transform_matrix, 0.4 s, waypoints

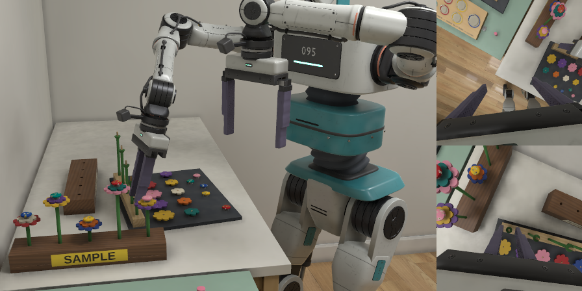R 591 -137 85, 25 -6 -97, -23 -97 0, 33. L 460 138 281, 0 0 -100, 17 -99 0, 128. Camera 1198 937 602, -60 -74 -30, -78 62 1
right matrix: 0.942 -0.226 0.250 0.591 -0.217 -0.974 -0.061 -0.137 0.258 0.004 -0.966 0.085; gripper: 0.033
left matrix: 0.985 0.171 0.001 0.460 0.171 -0.985 -0.001 0.138 0.001 0.002 -1.000 0.281; gripper: 0.128

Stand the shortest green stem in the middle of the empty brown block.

right matrix: 0.941 -0.225 0.252 0.593 -0.216 -0.974 -0.061 -0.137 0.259 0.003 -0.966 0.078
left matrix: 0.985 0.172 0.001 0.460 0.172 -0.985 -0.002 0.137 0.001 0.002 -1.000 0.281
